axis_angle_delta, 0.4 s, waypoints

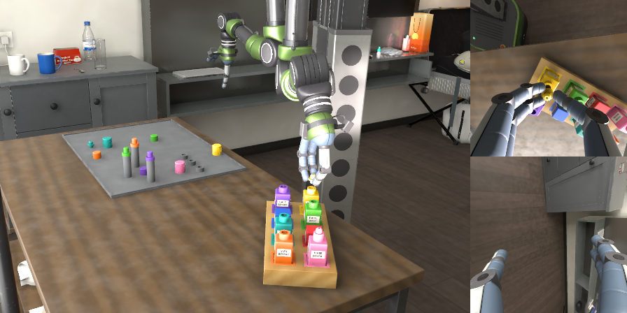R 225 -540 120, 26 -58 -77, 31 -71 63, 126, tips 0 -75 146, 12 74 147, -12 74 147. L 118 605 122, 2 -6 -100, -20 98 -6, 11, tips 0 15 145, 12 -13 146, -12 -12 146. Base. Camera 430 1627 574, -12 -92 -36, -99 12 2

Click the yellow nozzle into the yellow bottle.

right position: 0.0 0.0 0.0
left position: 0.0 -0.1 -0.1; rotation: 0.78 0.55 0.30 0.1; gripper: 0.0; thumb: 0.0 -0.5 -0.2; index: 0.0 0.5 -0.2; middle: 0.0 0.4 -0.1
base: 0.0 0.0 0.0
